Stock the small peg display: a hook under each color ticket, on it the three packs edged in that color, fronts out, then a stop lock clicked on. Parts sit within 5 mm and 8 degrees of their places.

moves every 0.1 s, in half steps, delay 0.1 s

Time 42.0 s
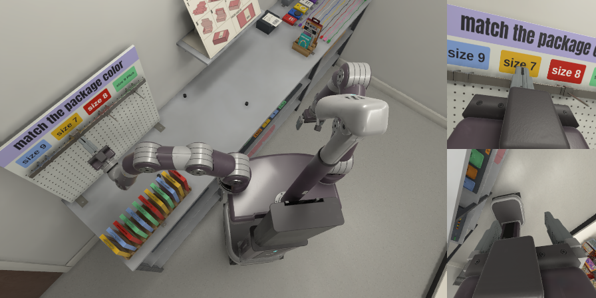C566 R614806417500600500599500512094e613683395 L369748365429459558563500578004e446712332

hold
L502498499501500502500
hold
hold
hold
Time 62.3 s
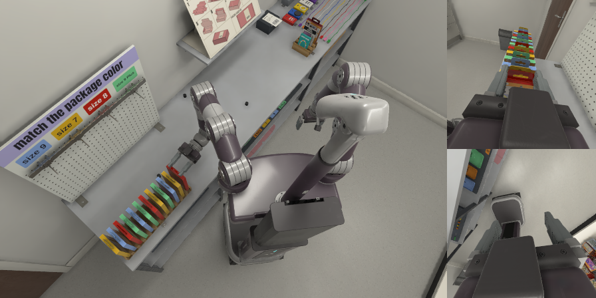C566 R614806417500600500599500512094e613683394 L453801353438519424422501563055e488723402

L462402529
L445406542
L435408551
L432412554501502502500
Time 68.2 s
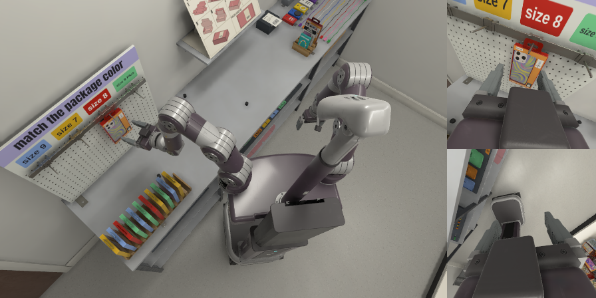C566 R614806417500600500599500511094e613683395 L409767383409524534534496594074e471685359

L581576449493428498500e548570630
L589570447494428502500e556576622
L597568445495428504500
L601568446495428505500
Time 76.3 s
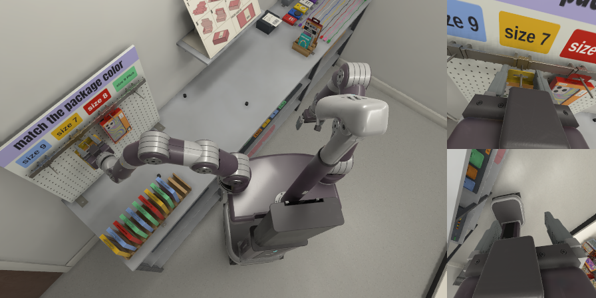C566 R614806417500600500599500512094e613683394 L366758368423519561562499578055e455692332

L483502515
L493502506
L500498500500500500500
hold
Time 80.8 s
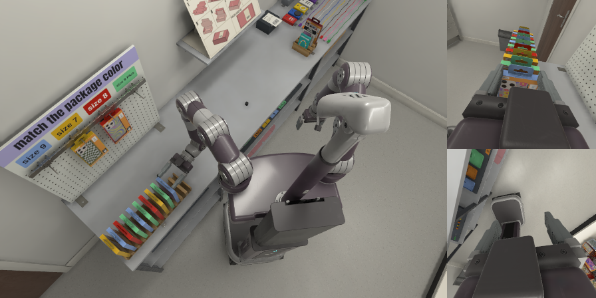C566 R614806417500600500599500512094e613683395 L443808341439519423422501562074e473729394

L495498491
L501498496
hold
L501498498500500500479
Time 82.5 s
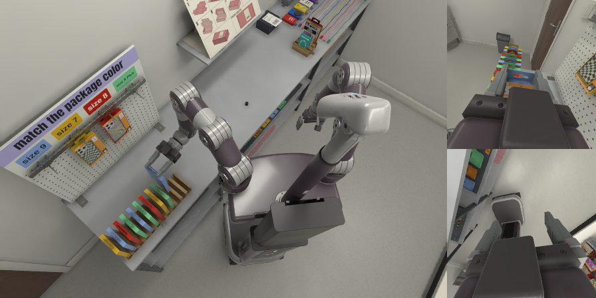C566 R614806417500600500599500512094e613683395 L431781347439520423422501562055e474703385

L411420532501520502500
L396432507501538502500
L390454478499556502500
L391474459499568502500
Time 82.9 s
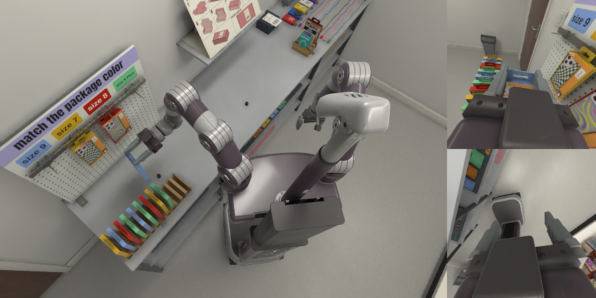C566 R614806417500600500599500512094e613683395 L410765352425519437435500576055e473690375

L398486453501574502500
L403490454500576500500
L405490455500576500500
L409488454500576500500
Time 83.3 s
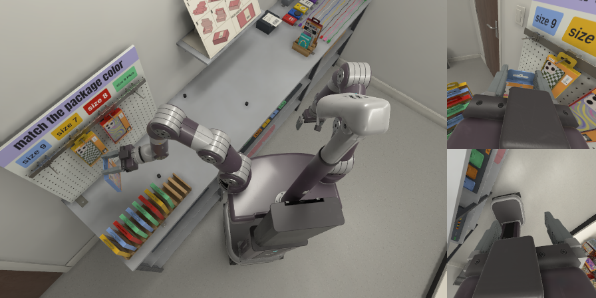C566 R614806417500600500599500512094e613683395 L387762342403518484484500599055e465685350

L410488452500576500500
L414488451500574500500
L419490452499572498500
L424494456498566499500
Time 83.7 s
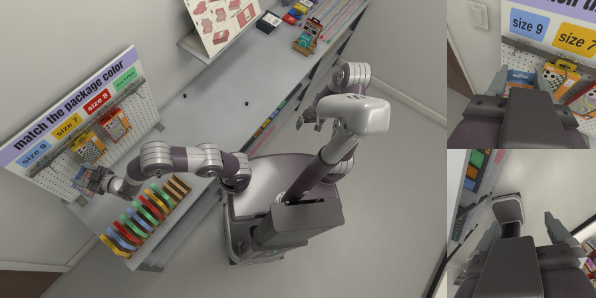C566 R614806417500600500599500511094e613683395 L366759333409517538538499592055e458690322

L440500479497544497500
L457504503497520497500
L475500513500506500500
L489498511
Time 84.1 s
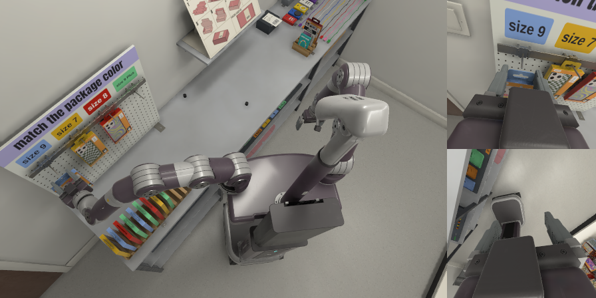C566 R613806417500600500599500512094e613683395 L353759329423519562563500578055e451704311

hold
hold
hold
hold
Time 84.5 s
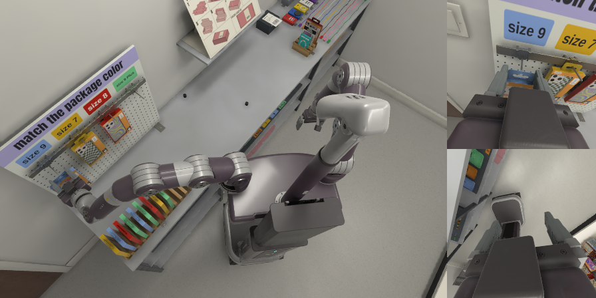C566 R614806417500600500599500512094e613683395 L352759330423518561562499578055e450705311

hold
L502498501
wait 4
L504498501
hold
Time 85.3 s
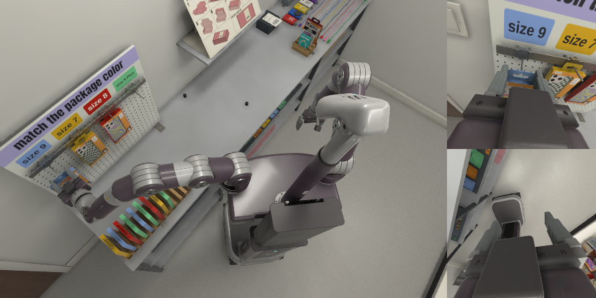C566 R614806417500600500599500512094e613683395 L352759330423518561562499578055e449706311

L504496501
hold
hold
hold
L492496508
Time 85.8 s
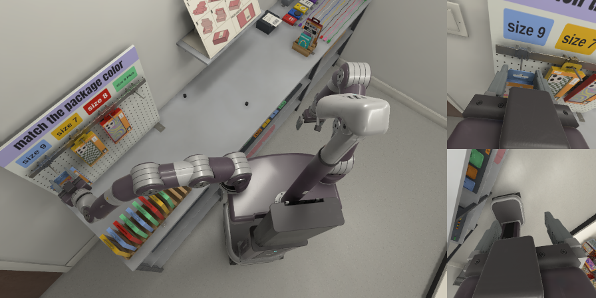C566 R614806417500600500599500512094e613683395 L352759330423518561562499578055e450705311

L480496518499500498500
L472498526
L467496530
L461496533
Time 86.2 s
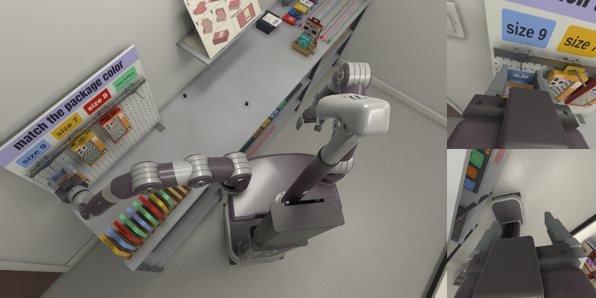C566 R614806417500600500599500512094e613683395 L348759334424519562563499578055e448708313

L461496533
L470498527
L484502517
L493500506
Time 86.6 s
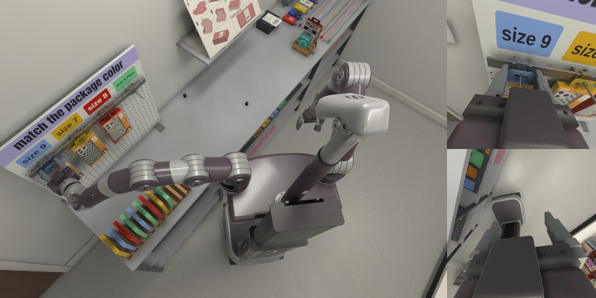C566 R614806417500600500599500512094e613683395 L340759341424520562563499578055e444714317

L500498500
hold
hold
L504498499500500500519
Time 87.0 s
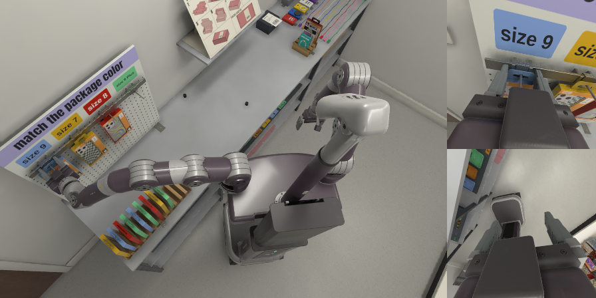C566 R614806417500600500599500512094e613683395 L339759342423519561562499578055e443715318

hold
hold
L502496499
L511496493
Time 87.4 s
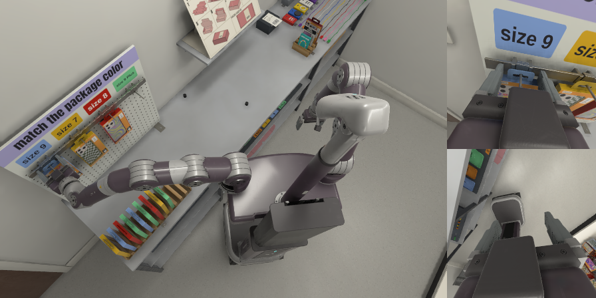C566 R614806417500600500599500512094e613683395 L339760342423519561562499578074e443715318

L526494481
L548490462500498500500
L571488448
L585498454506488500500
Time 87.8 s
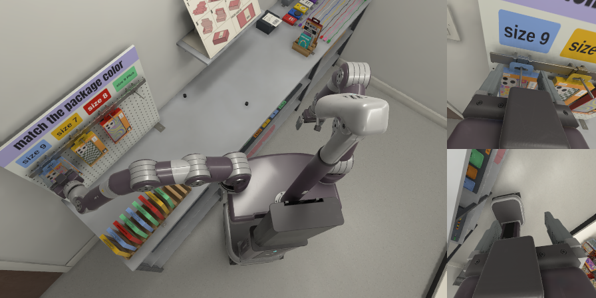C566 R613806417500600500599500512094e613683395 L346758336423519560561499579074e446710316

L592522479515470500500
L593544506516454500500
L591556523514444496500
L593560529509440494500
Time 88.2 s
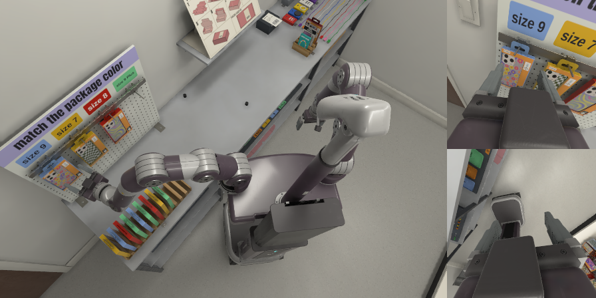C566 R614806417500600500599500511094e613683395 L366764333409514540539490592074e454698316

L597562528504440491500
L602560524501442489500
L606556523497444490500
L610550524494446491500
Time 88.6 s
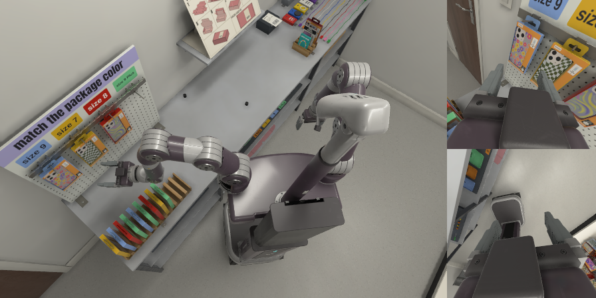C566 R614806417500600500599500512094e613683395 L386777339402520498496487599074e455697336

L614546523492448492500
L619540518488450495500
L622538513487450499500
L620542507489452499500
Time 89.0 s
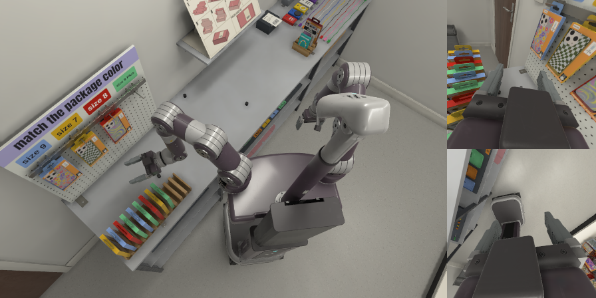C566 R614806417500600500599500512094e613683395 L411786344411523461459495591074e461703364

L618548501492452500500
L611558489492454500500
L595570476494458500500
L564568468498468501500
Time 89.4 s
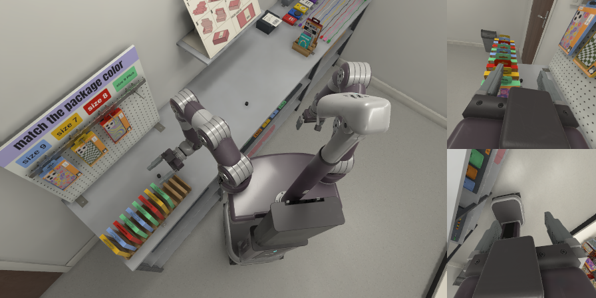C566 R614806417500600500599500512094e613683395 L435798343429519432431501572074e472716386

Re499500498 L528554465500480500500e480560518
L504536468500490500500
L494518479
L497506490
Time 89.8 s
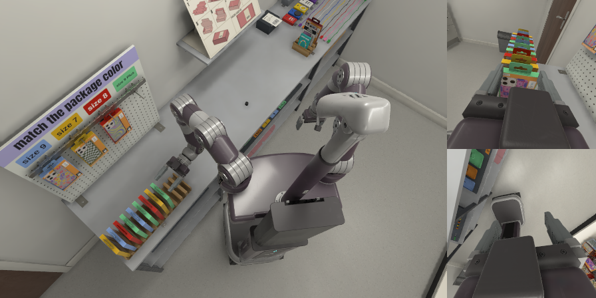C566 R614806417500600500599500512094e613683394 L440808337438517423422501563074e470729391

L501500498502500499500
hold
hold
hold
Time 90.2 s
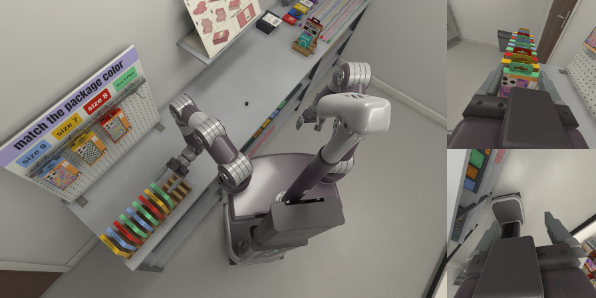C566 R614806417500600500599500512094e613683395 L440808336439518423422501563074e469730390

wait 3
L501500498
hold
hold
L499498498
hold
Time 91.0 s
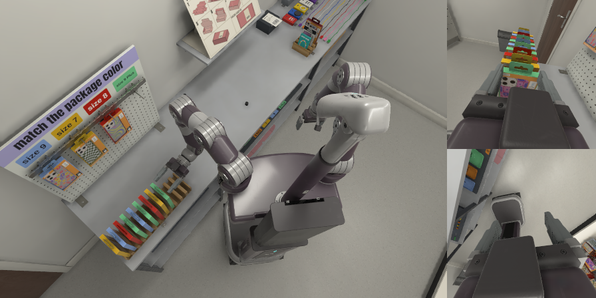C566 R614806417500600500599500512094e613683394 L440809336438518423422501563074e468730390

L499498496
L492496486
L485496475
L485498475502500499500
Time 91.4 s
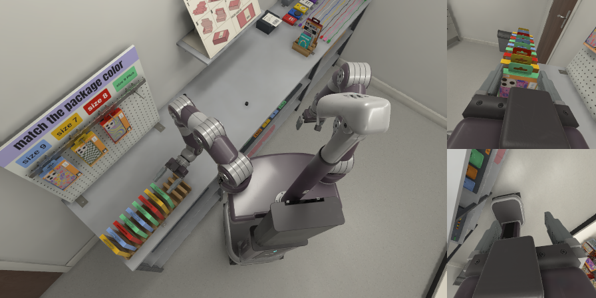C566 R614806417500600500599500512094e613683394 L439808335439518423422501563074e467730388

L488498480
hold
hold
L502498499
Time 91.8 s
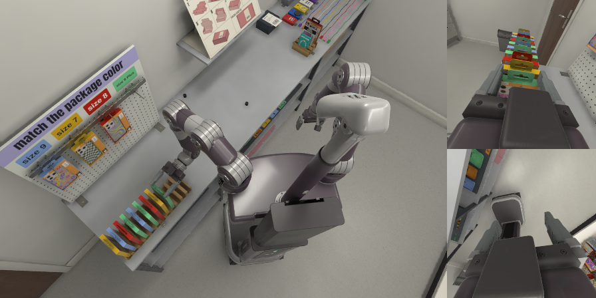C566 R614806417500600500599500512094e613683395 L436808331439519423422501563074e463729384

L501498498501500502479
hold
L501498498500500500500
hold
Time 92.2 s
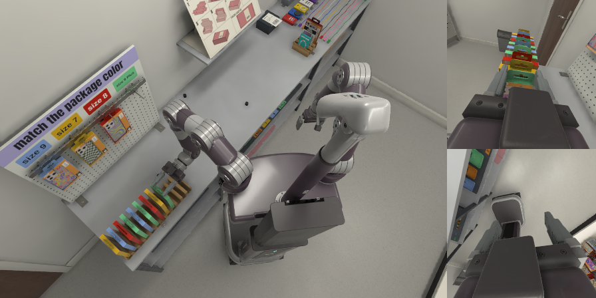C566 R614806417500600500599500512094e613683395 L436808331438519423422500563055e463729384

hold
hold
L501476498500500500497
L500450500
L493424506
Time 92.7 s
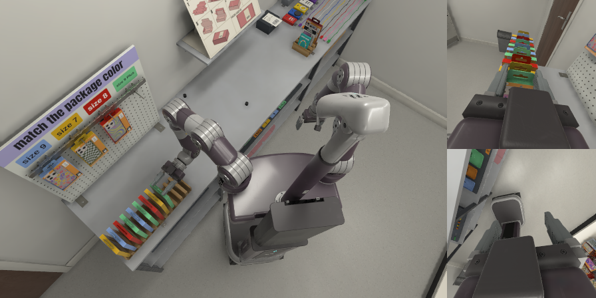C566 R614806417500600500599500512094e613683394 L436805331438519423422501563055e464727384

L481406515
L463402531
L446406544
L437408550
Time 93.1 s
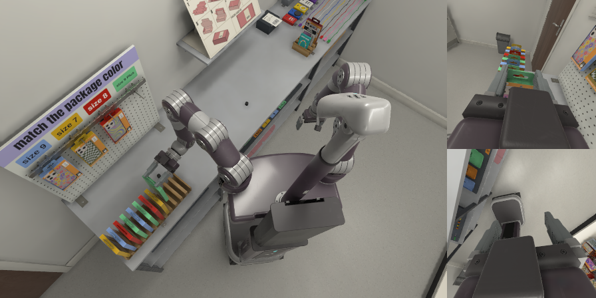C566 R614806417500600500599500512094e613683395 L430786337438519424422501563055e467708381

L435412557500502500500
L445420573501520502500
L462432589499540502500
L487454599499556502500
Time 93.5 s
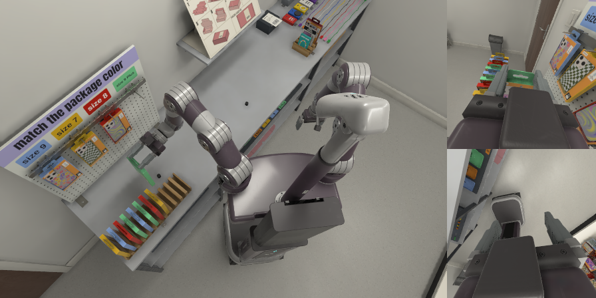C566 R613806417500600500599500512094e613683395 L416768352431519430429501570055e472693376

L506474600501568502500
L519484601501572502500
L523488601501574502500
L523490601500574500500
